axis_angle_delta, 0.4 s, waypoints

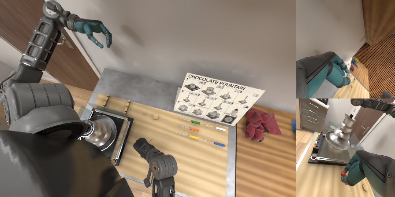R 158 65 171, -6 -1 -100, -21 98 0, 2, tips 15 34 124, 16 58 126, 7 45 65, -10 42 58. L 257 493 465, 0 -94 -34, -100 0 1, 14, tips 15 -32 124, 21 -61 125, 4 -61 125, -13 -61 122. Base. Head 57 68. Camera 191 48 869, 20 31 -93, 84 -54 0

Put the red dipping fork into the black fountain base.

right position: -9.5 -1.6 -0.1; rotation: -0.05 0.59 -0.81 14.0; gripper: 0.0; thumb: 0.1 0.9 -0.3; index: 0.1 -0.9 -0.3; middle: 0.0 0.0 -0.2; ring: 0.0 0.1 -0.2
left position: 0.0 0.0 0.0; rotation: -0.20 -0.03 0.98 0.1; gripper: 1.4; thumb: 0.0 0.0 0.0; index: 0.0 0.0 0.0
base: 0.0 0.0 0.0
head: -0.1 0.0
